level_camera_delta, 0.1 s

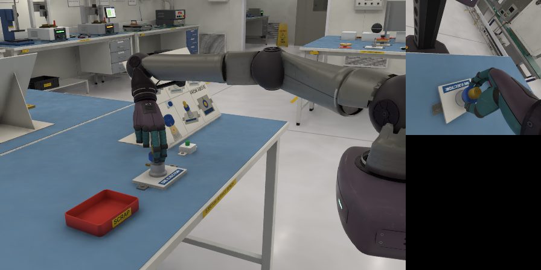R -121 377 956, 0 100 0, 28 0 -96, 37, tips 15 21 124, 25 72 125, 6 73 125, -10 43 56, -22 42 51. Base. Camera 444, 0 32 95, 100 1 0

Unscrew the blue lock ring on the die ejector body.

R500500500500517500504t500497500i500503500m500503500r500500500l501499500 B500500500
